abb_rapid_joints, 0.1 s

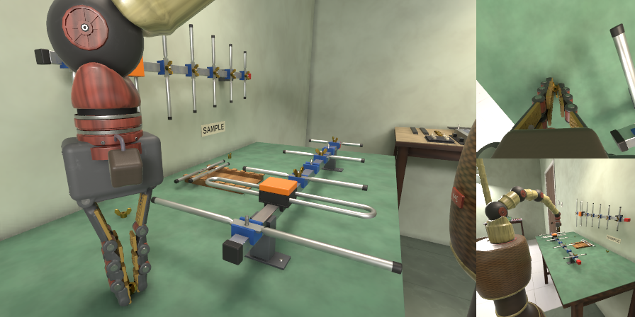R joints -37 60 20 46 0 54 69, 662 473 20, 0 0 -100, -53 -85 0, 9. Torso joints 266. Base. Camera 427 668 246, 39 -88 -26, -92 -40 0
MoveAbsJ [-36.8,59.6,20.0,45.9,0.1,54.0,68.8], vmax, fine, tool0;
g_MoveTo 9.1;
Set_torso [266.0];
Set_base [0.0,0.0,0.0];

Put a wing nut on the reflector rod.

MoveAbsJ [-36.8,59.1,19.8,46.1,0.1,54.5,68.8], vmax, fine, tool0;
g_MoveTo 6.1;
Set_base [0.2,0.2,0.0];
